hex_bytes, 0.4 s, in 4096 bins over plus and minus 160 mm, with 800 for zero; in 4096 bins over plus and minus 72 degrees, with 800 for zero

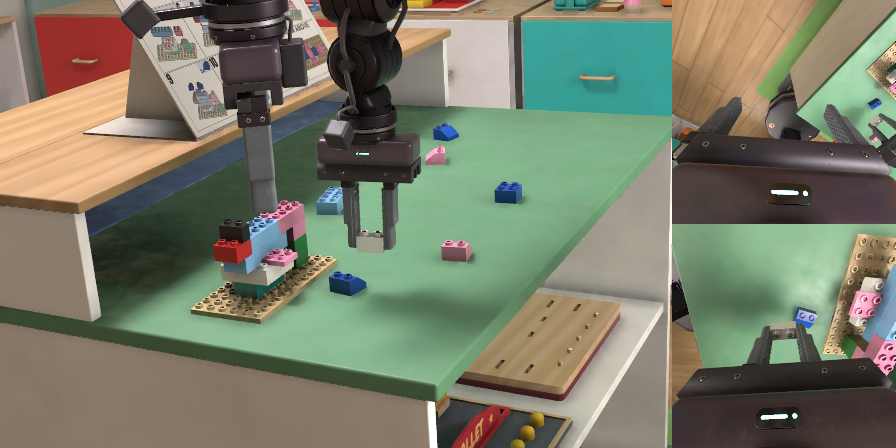R 7 448 1226, -3 100 -1, -96 -3 29, 31. L -84 273 916, 0 100 0, -8 0 100, 110. Base. Camera 519, -3 33 94, 100 8 0

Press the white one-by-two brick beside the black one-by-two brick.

917C5D6217A58438A8FFC800800800800800800000800800800
